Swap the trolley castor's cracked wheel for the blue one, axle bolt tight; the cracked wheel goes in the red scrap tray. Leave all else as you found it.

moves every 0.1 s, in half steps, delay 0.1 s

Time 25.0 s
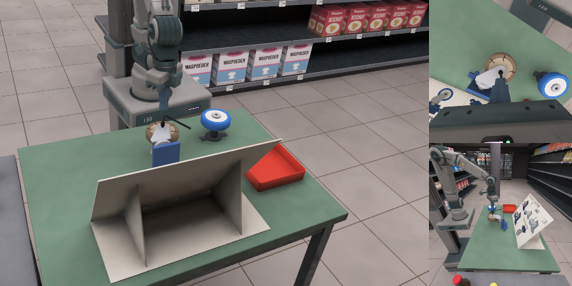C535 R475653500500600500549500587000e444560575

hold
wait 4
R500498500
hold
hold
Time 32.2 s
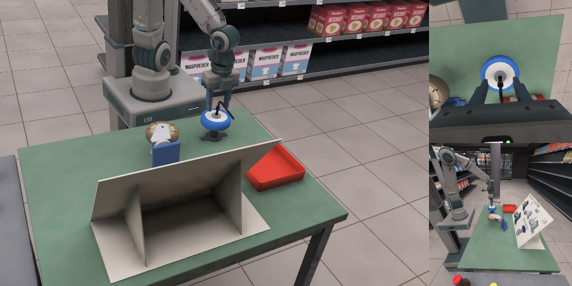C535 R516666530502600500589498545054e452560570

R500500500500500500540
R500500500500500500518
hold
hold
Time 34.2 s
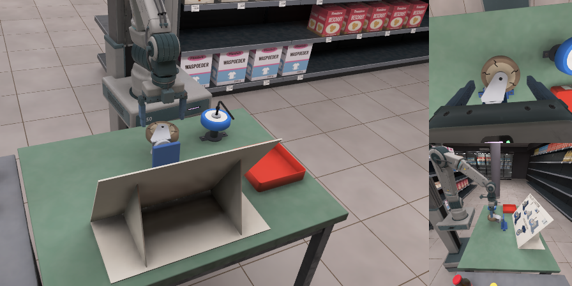C535 R474664500501600500589499545110e441562569

hold
hold
hold
R500530500501500502500
R501560502
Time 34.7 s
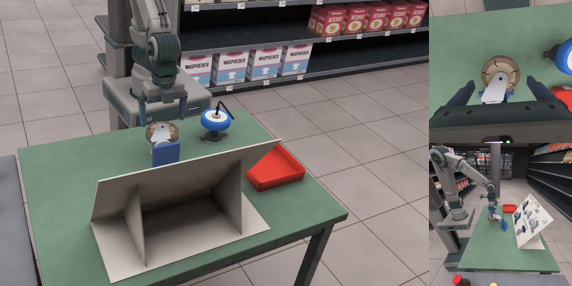C535 R474664500501600500589500545110e441561569

R502566499
R501552502
R501528502
hold
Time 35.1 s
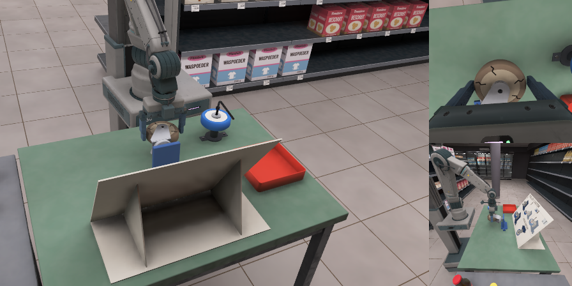C535 R475678501500600501589500545110e436565559

R500500500
hold
R500500500500500500460
R500500500500500500460
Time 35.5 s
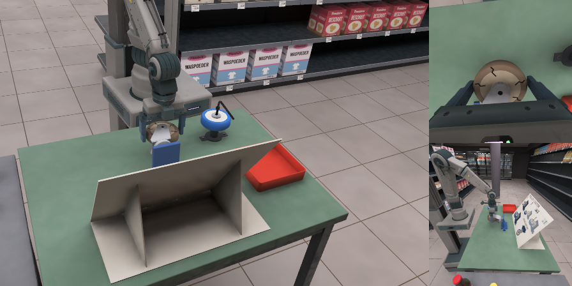C535 R475678500500600500589500545109e436566559

R500500500500500500460
R500500500500500500490
R500500500500500500490
R500500500500500500490
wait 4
R489500520e511490524
R480498541
R473498553
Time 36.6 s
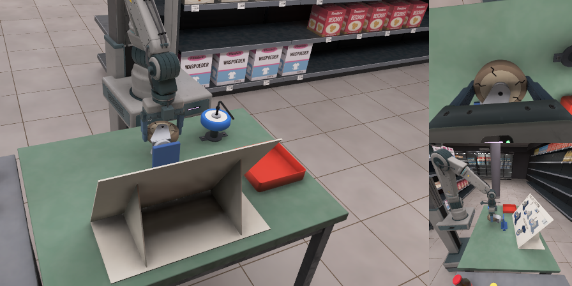C535 R474678502500600500589500545099e437565560

R472498554
R465496568
R461490581
R468472566501502502500e640482607
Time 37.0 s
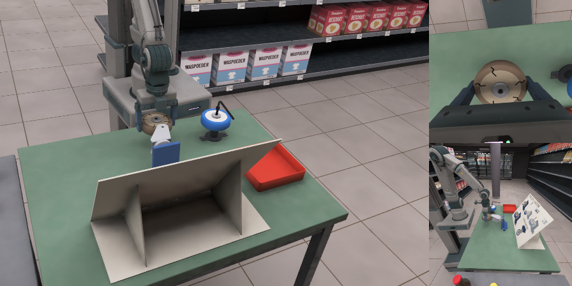C535 R467678515500600500589500545099e443560575

R480450541e645500597
R496434519500500500500e613510580
R525432487e560510541
R553438456e506500501
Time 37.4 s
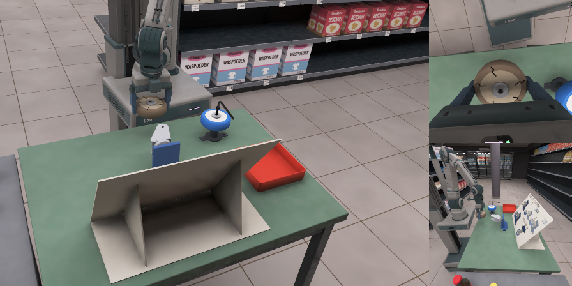C535 R462669525499600500589501545099e471559596

R556464447e460492470
R550488453e430490448
R548498457e399492431
R553498454e367504410
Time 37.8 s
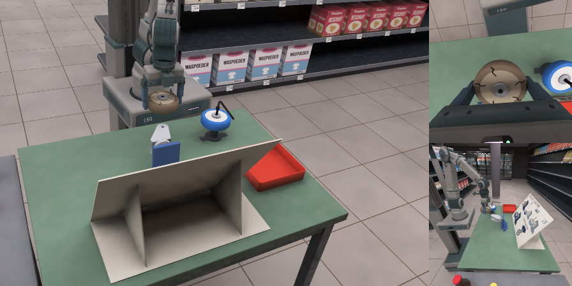C535 R474661516499600501590501545099e465558591

R558498450499498498500e371522387
R560500446e406534385
R573502447e446542379
R588502444e487546383
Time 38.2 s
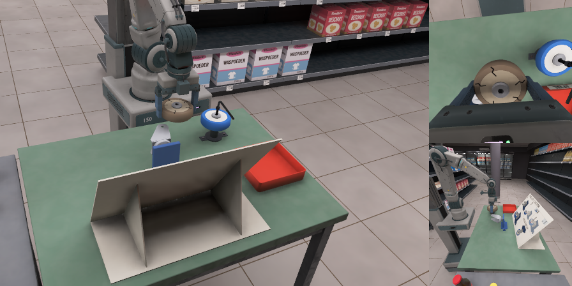C535 R486660505500600500589500545099e440562569

R601502445
R609502454498500501500
R611504464
R612512471
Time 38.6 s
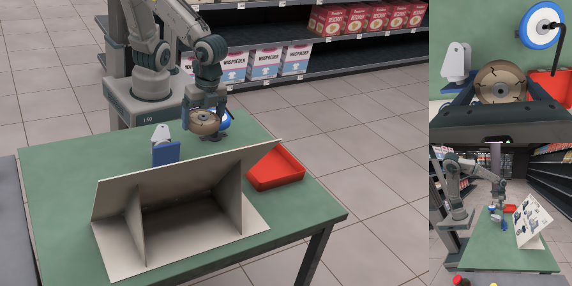C535 R507661494499600500589500545099e442572545

R611524481
R609536493
R608546501e569560442
R604552506e564572438
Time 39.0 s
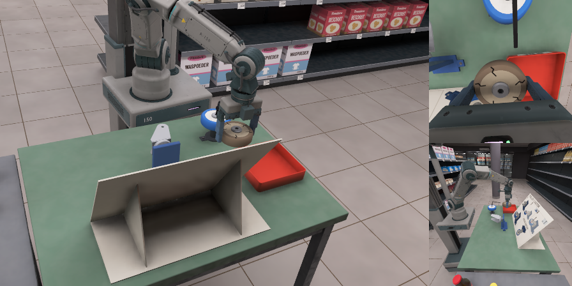C535 R531666489499600500590501545099e458582530

R595550507e565568453
R582542509499498498500e562554470
R558530506e541542479
R527514501e516526484
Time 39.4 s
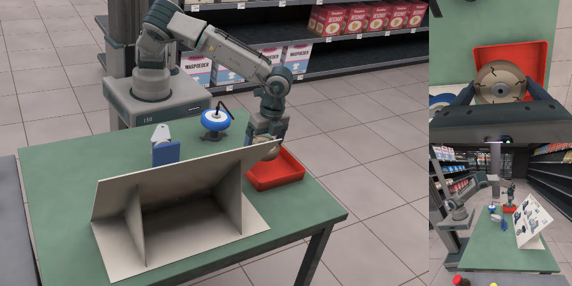C535 R550676490499600500590501545099e473597519

Re502512492
R499496503
hold
R500498500
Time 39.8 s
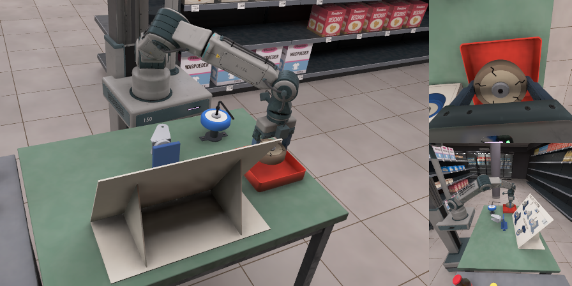C535 R556679491500600500589500545099e475601517

hold
R503512501
R506534501
R507548503
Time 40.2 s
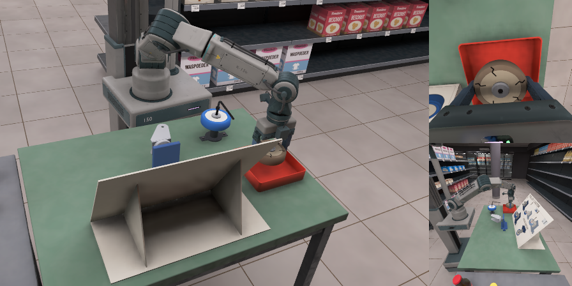C535 R556681491500600500589500545099e475601517

R504546502
R498538501
R497526499e496520488
R500514500
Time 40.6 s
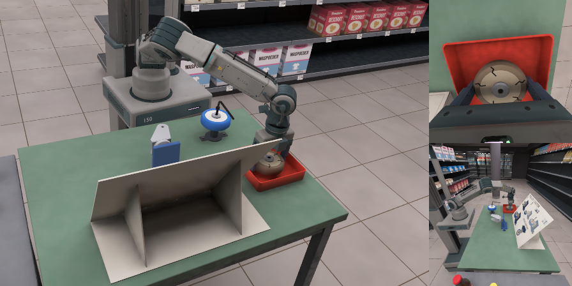C535 R557691491500600500589501545099e477605515

R500506500
hold
hold
R500500500
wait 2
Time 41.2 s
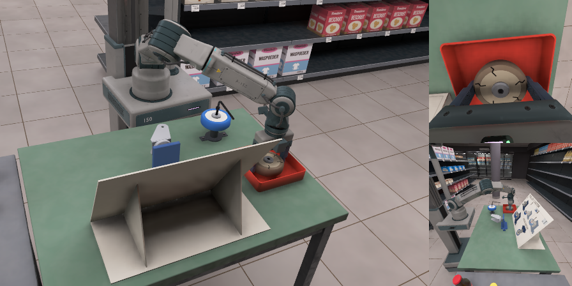C535 R557691491500600500589500545099e476607514

hold
R500498500
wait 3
R500500500500500500511
R500504500
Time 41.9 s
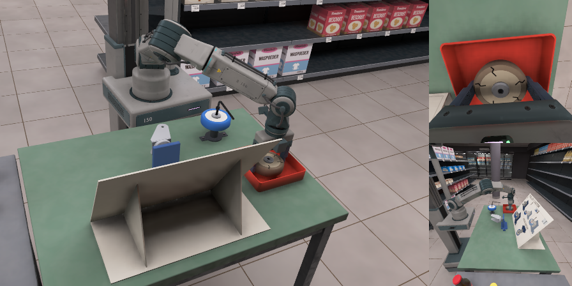C535 R557691491500600500589500545105e476607514

R500506500
hold
R500494500
R500464500
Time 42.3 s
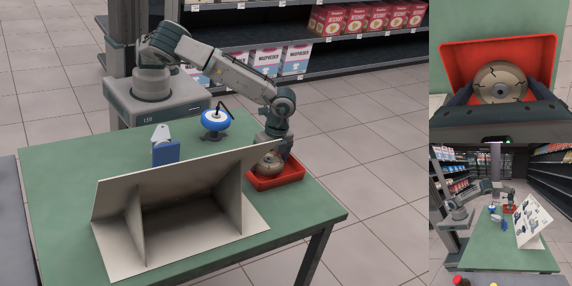C535 R557692491500600500589500545110e476608513

R494436502
R471424510
R445428519
R422438527
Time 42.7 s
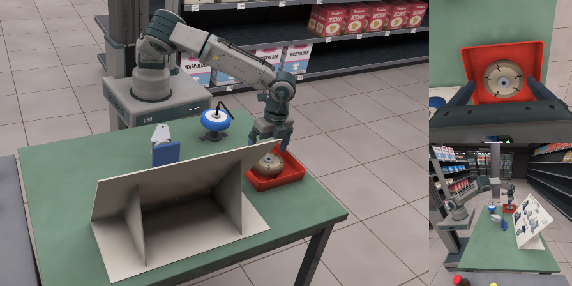C535 R553679493500600500589500545110e473601516

R413450536
R414456548
R418456557503500501500
R426454566
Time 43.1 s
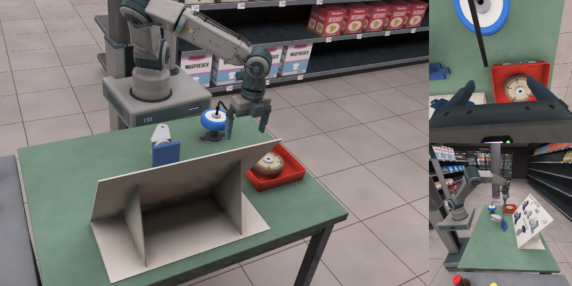C535 R535668502500600499589500545110e455588524

R435454574
R445456582
R454458585
R465464575e461466563
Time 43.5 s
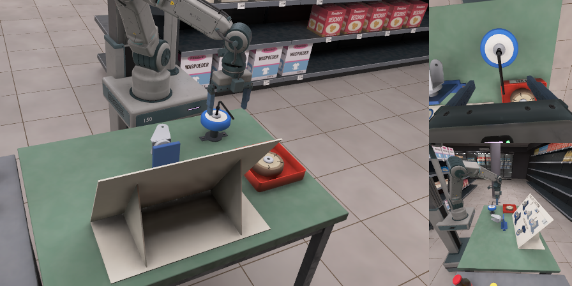C535 R521658518500600500589500545110e441576540

R474472561e469480546
R486482536e480492524
R496492515
R499498503
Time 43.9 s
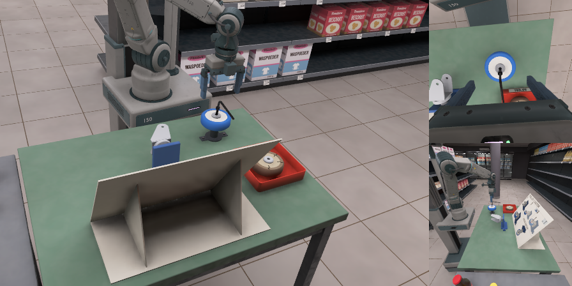C535 R517653529500600500589500546110e435570550

hold
R500500500500502500500
hold
hold
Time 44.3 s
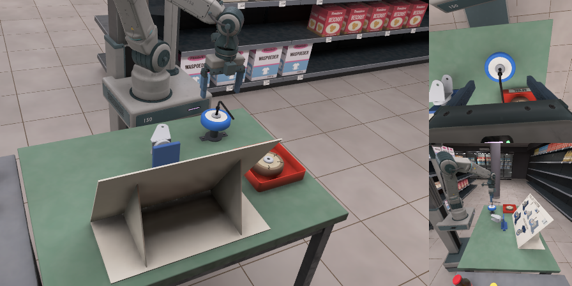C535 R517653529500600500589500545110e435570551

R499520498507496503460
R499540496513492505460
R501550497511494505460
R499548503505498504460
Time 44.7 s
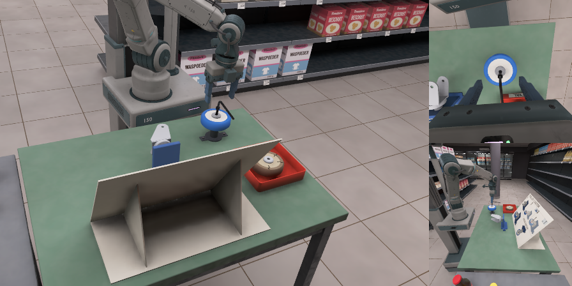C535 R517657529497600505588500547077e437572546

R496538505503500501462
R497526502
R498514501
hold
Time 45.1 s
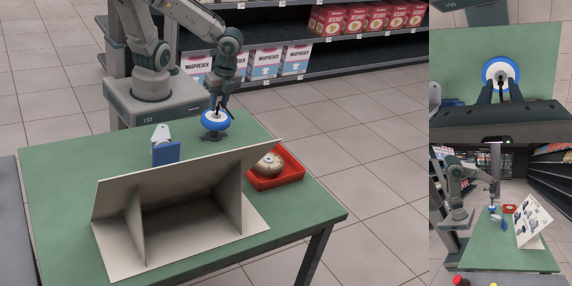C535 R516666529496600508588499548031e439574542

hold
hold
R500498500500500500469
hold
R500500500
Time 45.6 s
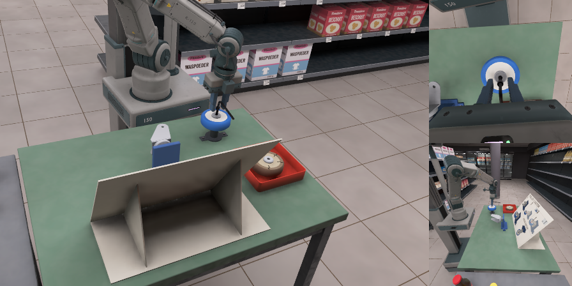C535 R516666530496600508588499548016e439574542

hold
hold
hold
R501476497e493498505
R504446495e489492512
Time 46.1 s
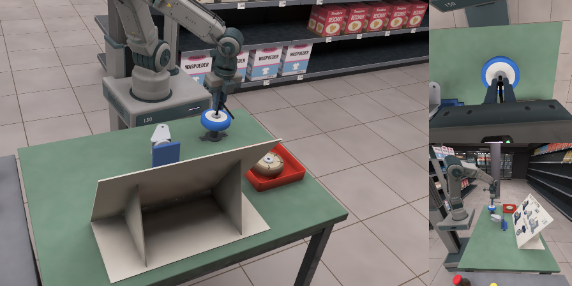C535 R516666529496600508588500548012e439574542

R506418491e490488521
R516408484497500499500e501488519
R545432457e534500489
R576468430497502499500e567518456
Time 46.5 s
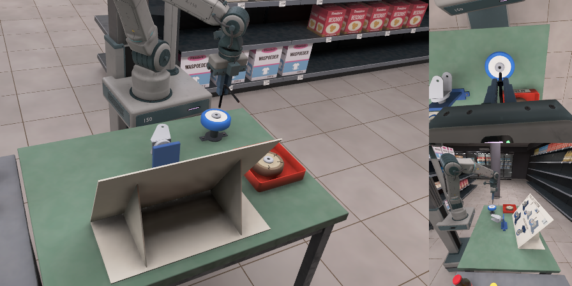C535 R519648526497600507588499548012e437572546

R590494416494502499500e580534440
R590502416493502497500
R588512420492502496500
R586528421
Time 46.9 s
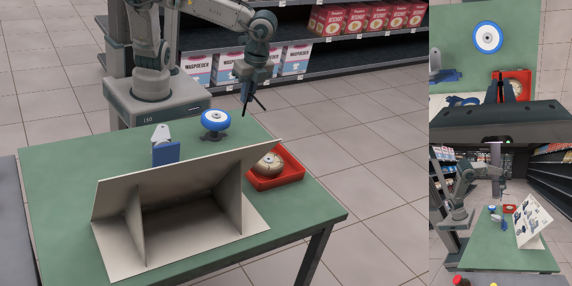C535 R538646509498600505589500547012e453579534

R578552427493502497500
R569574435493502497500
R557576449
R543566460496500498500
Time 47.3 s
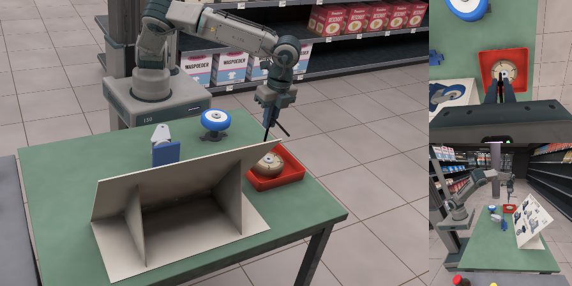C535 R554658494499600502589500545012e470592523

R525540476
R510516490
hold
hold
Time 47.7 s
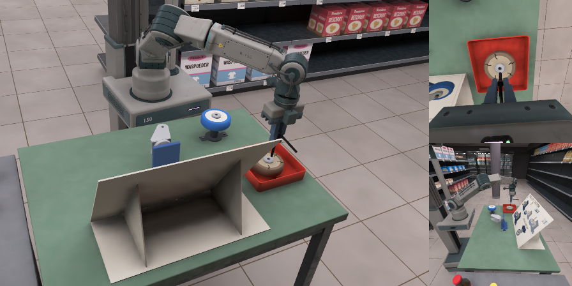C535 R558666490500600500589500545012e476599519

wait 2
R497504502
R496508505
R496508505
R496508505
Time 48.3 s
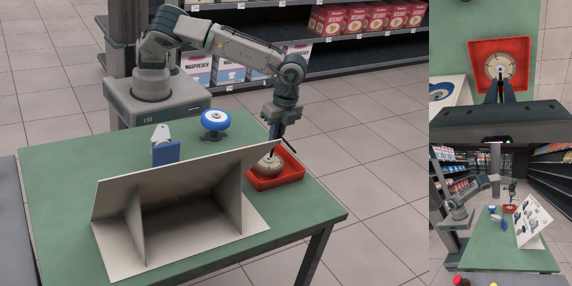C535 R558667490500600500589500545012e475599519

R495508506502500499500
R496508505
R498510504
R498510501
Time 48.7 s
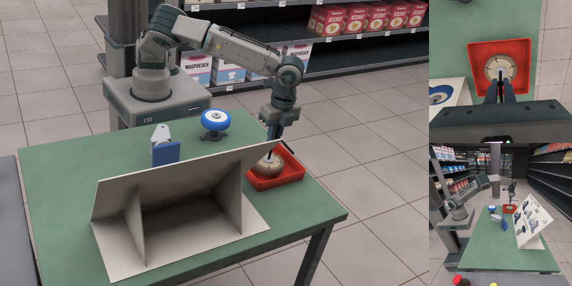C535 R557668491500600501589499545012e474599519

R499510498
R500510500
R500510500
R500510500
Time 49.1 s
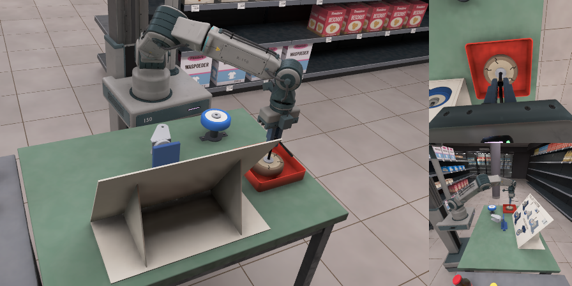C535 R557671491500600501589499545012e474599518

R498510501
R498512501
R500512500
R500510500
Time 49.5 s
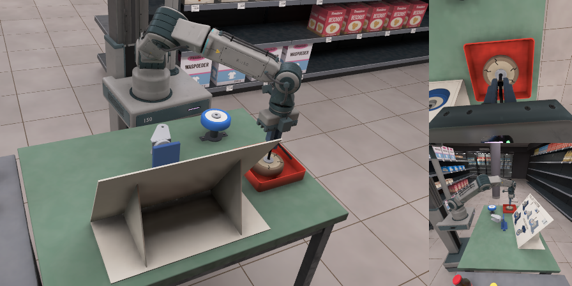C535 R557673491500600501589499545012e474600517

R500510500
R500510500
R500510500
R500510500
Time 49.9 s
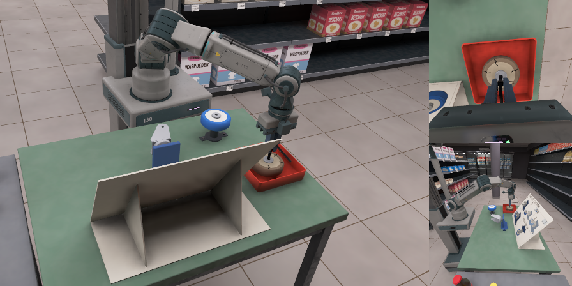C535 R557676491500600501589499545012e474601517

R500510500
R500510500
R500510500
R500510500
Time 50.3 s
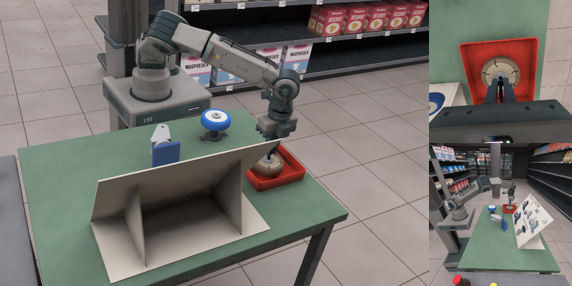C535 R557678491500600501589499545012e474602516

hold
hold
R500502500500500500540
R500502500500500500540
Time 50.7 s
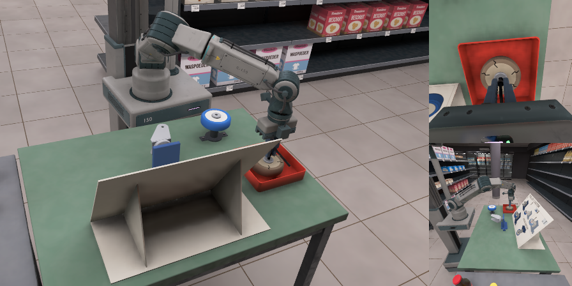C535 R557679491500600501589499545012e475602516

R500502500500500500540
R498500501500500500540
R498500501500500500540
R500498500500500500522
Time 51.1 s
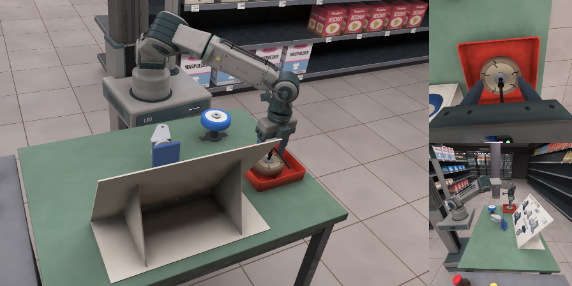C535 R557680491500600501589499545088e475603516

hold
R500500500
R500494500
R500466500
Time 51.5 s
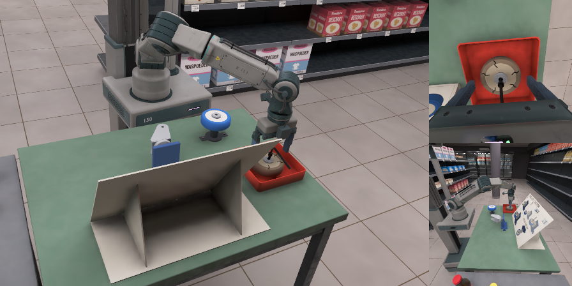C535 R557680491500600501589499545110e475602516

R493438505
R471438528
R444456553
R426476568
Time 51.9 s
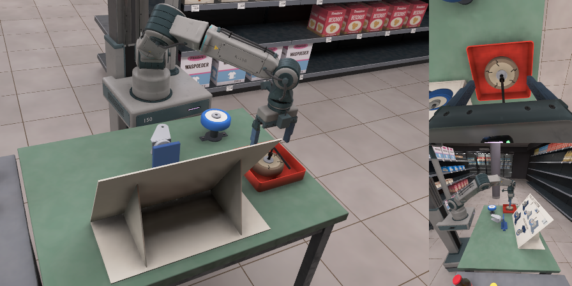C535 R554670494500600500589499545110e471597519

R419492576
R415500578
R416500580
R416500580
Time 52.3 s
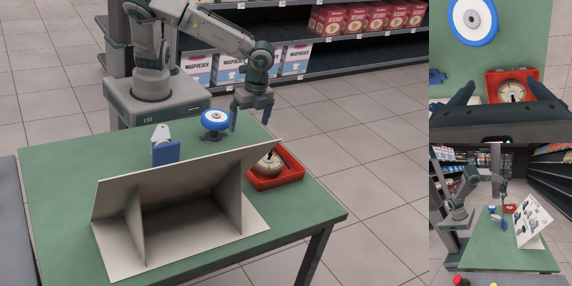C535 R537667510501600500589500545110e455584528

R420500577
R428500569500502500500
R443500554
R465500534
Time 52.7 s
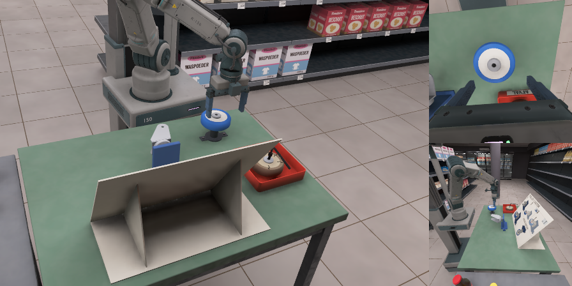C535 R521667526501600499589500545110e441574542

R485500513
hold
hold
R502530499501500502500
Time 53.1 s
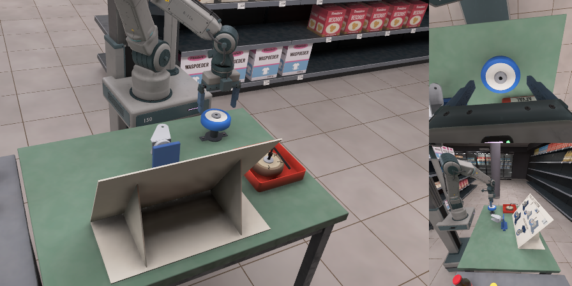C535 R516667530500600499589500545110e437572547

R502558499
R502562499503498501500
R498550501
R498528501500500500500
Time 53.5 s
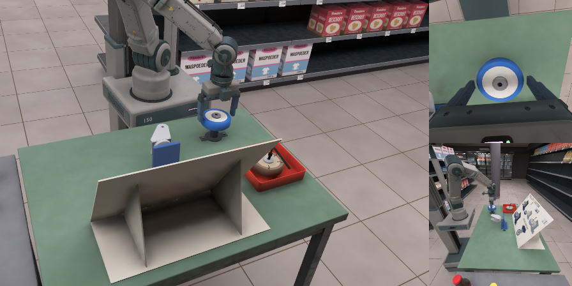C535 R516676530500600501589500545110e441574542

R501508502
hold
hold
R500500500500500500460
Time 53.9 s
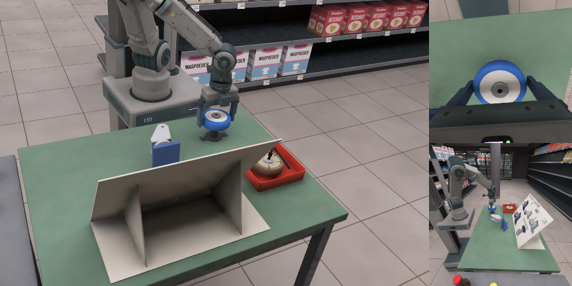C535 R516680530500600501589500545110e442575540

R500500500500500500460
R500500500500500500460
R500500500500500500490
R499500498500500500490
R499500498500500500490
R500500500
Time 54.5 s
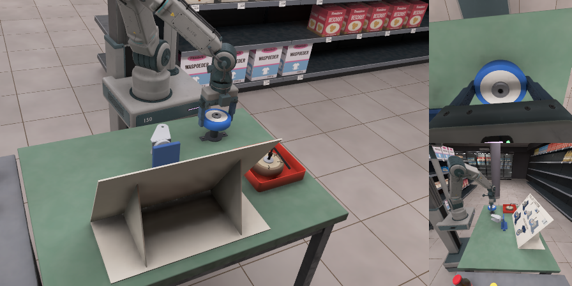C535 R516680530500600501589500545099e442575540

hold
hold
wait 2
R500486500
R497474499
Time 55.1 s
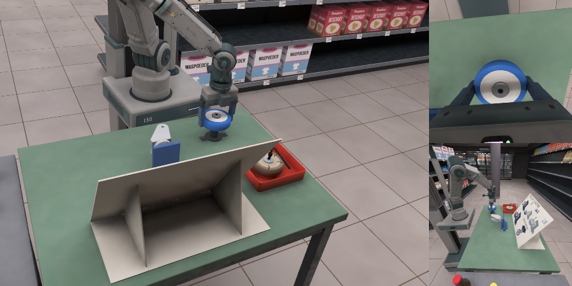C535 R516680530499600501589500545099e442575540

R486472497
R471478496e464494518
R441488495e442496525
R414500491e423498533
